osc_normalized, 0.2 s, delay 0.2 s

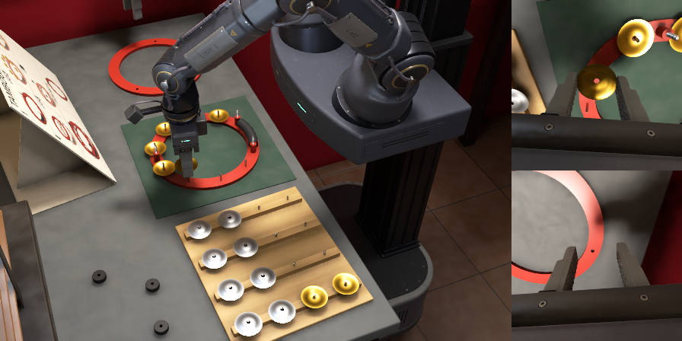R 430 -402 911, 0 0 -100, 21 -98 0, 44. L 460 124 867, 0 0 -100, -17 -98 0, 43. Camera 681 1041 1766, -27 -66 -70, -93 37 0

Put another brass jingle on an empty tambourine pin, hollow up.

[0.000, 0.000, 0.000, 0.000, 0.000, 0.000, 0.20, -0.005, -0.001, -0.088, 0.000, 0.000, 0.000, -0.03]
